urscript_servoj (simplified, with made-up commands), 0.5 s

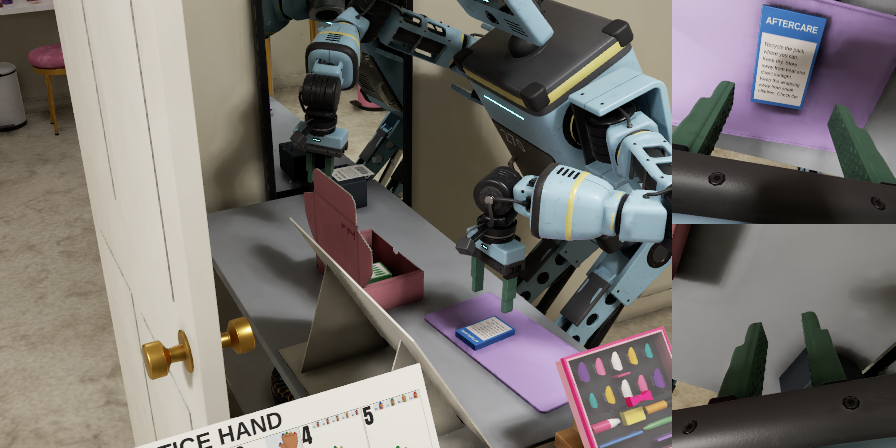R joints 149 15 -124 85 116 -76 6, 559 -114 164, 2 -14 -99, 79 -61 10, 29. L joints 101 80 -74 130 85 -89 60, 380 358 87, 1 0 -100, 17 -98 0, 75. Torso joints 351. Base. Camera 1030 1490 875, -27 -85 -44, -95 32 -3
right: servoj([2.6064, 0.2627, -2.1622, 1.4901, 2.0198, -1.3189, 0.1039])
right: rq_move(188)
left: servoj([1.7616, 1.3896, -1.2857, 2.2745, 1.4799, -1.5602, 1.0507])
left: rq_move(81)
set_torso([0.351])
set_base([0.000, 0.000, 0.0000])

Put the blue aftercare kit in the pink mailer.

right: servoj([2.6050, 0.2609, -2.1623, 1.4866, 2.0200, -1.3200, 0.1026])
left: servoj([1.6965, 1.3749, -1.3187, 2.2401, 1.4090, -1.4949, 1.0606])
left: rq_move(88)
set_base([0.000, 0.000, -0.0001])
